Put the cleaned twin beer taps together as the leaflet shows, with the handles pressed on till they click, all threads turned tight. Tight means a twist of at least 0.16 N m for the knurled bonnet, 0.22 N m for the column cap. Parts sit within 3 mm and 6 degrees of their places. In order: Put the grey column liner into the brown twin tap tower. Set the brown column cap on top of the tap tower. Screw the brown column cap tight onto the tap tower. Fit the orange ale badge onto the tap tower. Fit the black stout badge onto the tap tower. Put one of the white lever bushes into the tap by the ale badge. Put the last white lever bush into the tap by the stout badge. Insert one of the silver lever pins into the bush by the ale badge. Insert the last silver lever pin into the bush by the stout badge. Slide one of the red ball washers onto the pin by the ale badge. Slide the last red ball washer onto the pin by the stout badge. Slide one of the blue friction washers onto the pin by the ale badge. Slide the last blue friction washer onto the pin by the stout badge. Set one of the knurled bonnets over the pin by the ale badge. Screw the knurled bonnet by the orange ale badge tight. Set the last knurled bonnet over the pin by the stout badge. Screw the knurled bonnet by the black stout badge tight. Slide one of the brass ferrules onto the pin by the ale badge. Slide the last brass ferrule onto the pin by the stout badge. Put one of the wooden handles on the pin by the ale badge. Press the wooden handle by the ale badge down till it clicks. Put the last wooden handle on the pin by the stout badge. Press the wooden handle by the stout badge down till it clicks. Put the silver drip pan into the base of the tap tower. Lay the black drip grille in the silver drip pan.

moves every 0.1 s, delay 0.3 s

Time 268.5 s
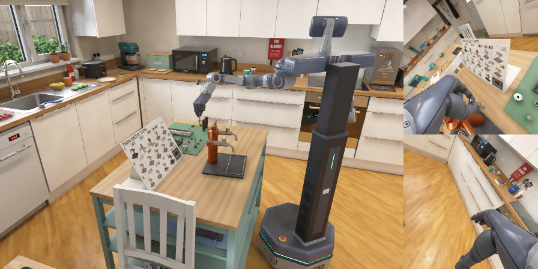C524 R737650750500600500464500593096t515488623i521606624m504606625r487607622l472604602e741657678 L498637640500600500563500578000t515462624i517444626m507455563r490458556l478458551e580603700

L528479461500487500500
L529487459500487500500e487493492
L530496457500487500500e487496492
L530505457500487500500e486501490
L529512460499487499500t502492498r500499500e486506488
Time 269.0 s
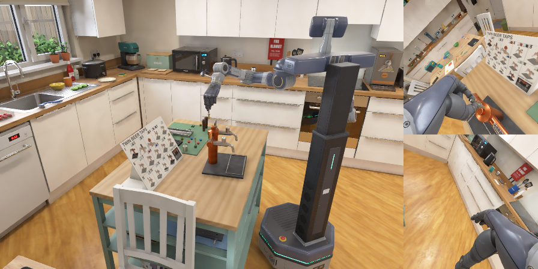C524 R737650750500600500464500593096t515488623i521606624m504606625r487607622l472604602e741656678 L513623620500600500544500590000t515462624i517444626m507455563r490458556l478458551e573596697

L527515463499488499500e487508488
L521517471500491500500e490509490
L511518483500495500500e496509495
L505515493
hold
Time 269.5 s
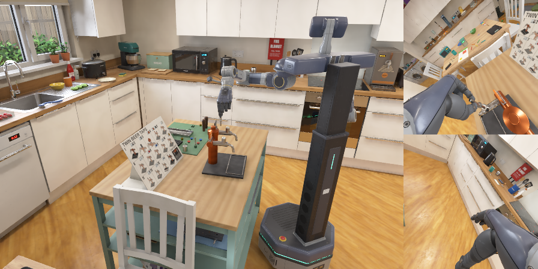C524 R737650750500600500464500593096t515488623i521606624m504606625r487607622l472604602e741657678 L529628598500600500521500598000t516462624i517444626m507455563r490457556l478458551e566598691

hold
hold
hold
L501502499498499501500
L501505500496499501500
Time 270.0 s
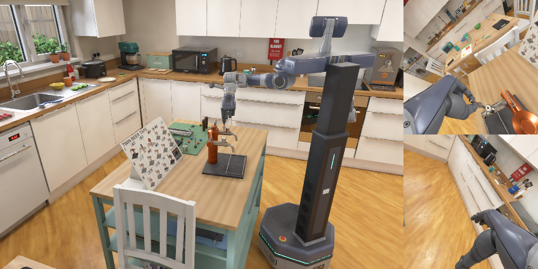C524 R737650750500600500464500593096t515488623i521606624m504606625r487607622l472604602e741657678 L531632596500600500518500598000t516462624i517444626m507455563r490457556l478458551e566600690

L501507501496500501500
L501509500497500501500
L501512500
L501512499
L500511499
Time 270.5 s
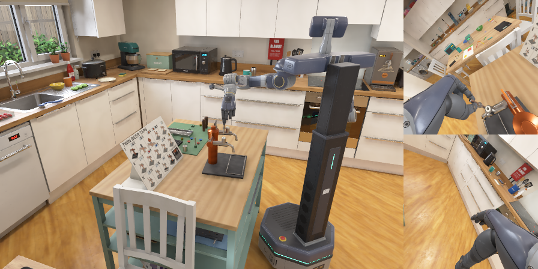C524 R737650750500600500464500593096t515488623i521606624m504606625r487607622l472604602e741657678 L531635596499600495518505598000t516462624i517444626m507455563r490457556l478458551e569606692

L500508499
L501504499
hold
hold
L500506499
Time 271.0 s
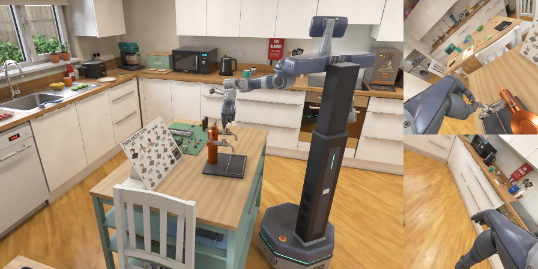C524 R737650750500600500464500593096t515488623i521606624m504606625r487607622l472604602e741657678 L531641596499600494518506598000t516462624i517444626m507455563r490457556l478458551e571609692

L500512499
L500512499
L501509499
L501505499
hold
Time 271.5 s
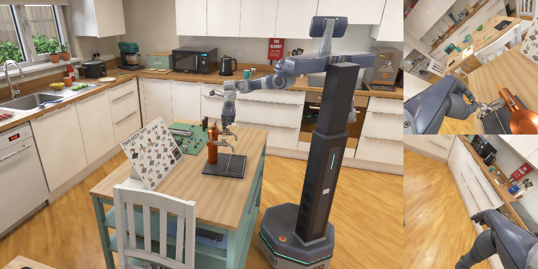C524 R737650750500600500464500593096t515488623i521606624m504606625r487607622l472604602e741657678 L531644596499600494518506598000t516462624i517444626m507455563r490457556l478458551e572611692

hold
Lt501494498i500507497
Lt500498499i500502499
Lt500501500i500499500
Lt500502500i500498500
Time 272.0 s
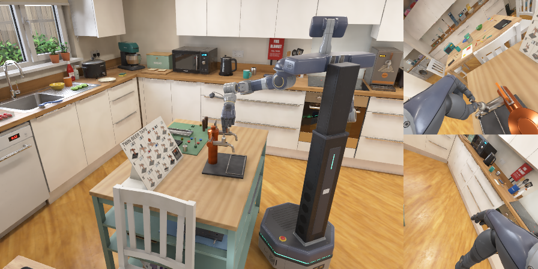C524 R737650750500600500464500593096t515488623i521606624m504606625r487607622l472604602e741657678 L531646596499600494518506598000t516462624i517444625m507455563r490457556l478458551e572612692

Lt500503500i500497500
Lt500504500i500496500
Lt500507500i499492500m500501505r500502503l500502504
Lm500501504r500503504l500501503
Lm500501508r500502507l501502506
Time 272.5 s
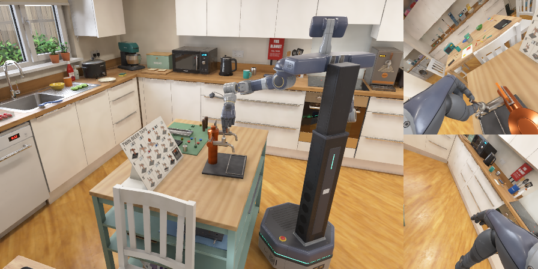C524 R737650750500600500464500593096t515488623i521606624m504606625r487607622l472604602e741657678 L531646596499600494518506598003t516466624i516441625m507455563r490457556l478458551e572612692

Lt499502500m500500504l500501503
Lm500499504r500500504l500500502
Lm500500502r500500502l500500502
Lm500500502r500500502
Lm499500502r500500502
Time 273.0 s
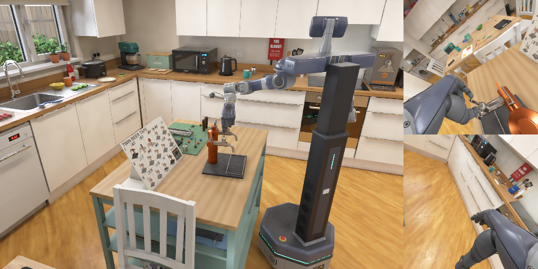C524 R737650750500600500464500593096t515488623i521606624m504606625r487607622l472604602e741657678 L531646596499600494518506598012t515472624i516434625m507456570r490460563l478460556e572612692

L500498499m499500502l500500502
L500487499e497491502
L499476501l501500501e496486504
L493471513500502500500m500500501e501484507
L486471525500503500500
L480482536501504500500
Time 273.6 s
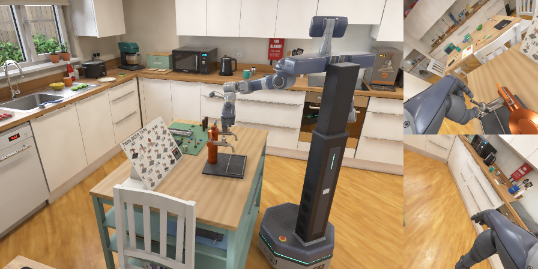C524 R737650750500600500464500593096t515488623i521606624m504606625r487607622l472604602e741657678 L531642596499600494518506598012t515472624i516434625m506456573r490460566l478460559e571609692

L477496542501505499500
L476508543501505499500e519504511
L477516541501505500500e518507508
L477522539502505500500e516509506
L478526538502505500500e513510503
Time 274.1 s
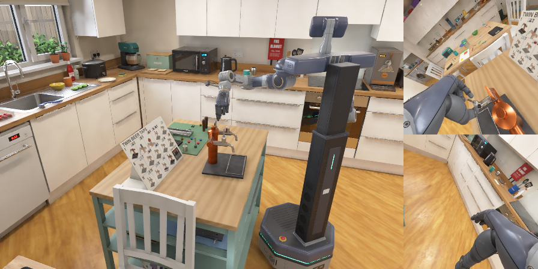C524 R737650750500600500464500593096t515488623i521606624m504606625r487607622l472604602e741657678 L521633614499600495525505597012t515472624i516434625m506456574r490460566l479460559e579606698

L479528537501504500500e511512501
L480530536501504500500e509512500
L481532535501505499500e505511498
L481532534501504500500e503511497
L481533533501504500500e500511495
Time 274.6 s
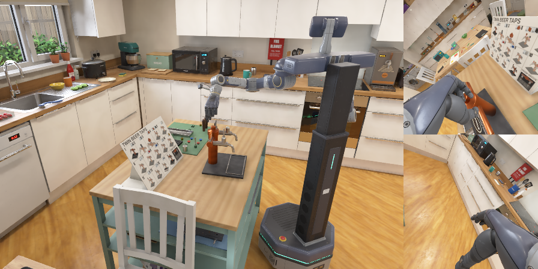C524 R737650750500600500464500593096t515488623i521606624m504606625r487607622l472604602e741657678 L507649638499600497534503594012t515472624i516434625m506456574r490460566l479460559e586612700

L481533532502504500500e498510494
L481533532502504500500e495508493
L481534533501504500500e492508492
L482533531501504500500e490507491
L484531528501504500500e489506490
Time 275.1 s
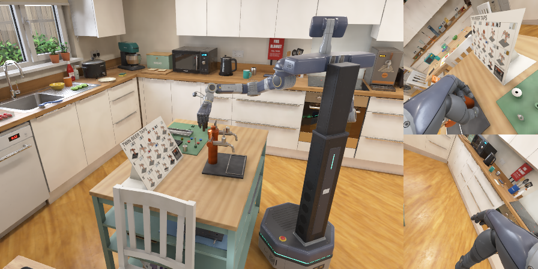C524 R737650750500600500464500593096t515488623i521606624m504606625r487607622l472604602e741657678 L497666655500600499540501592012t515472624i516434625m506456574r490460566l479460559e585618697

L490525518e491505491
L495519508501501501500
L499510503
L501503500
hold
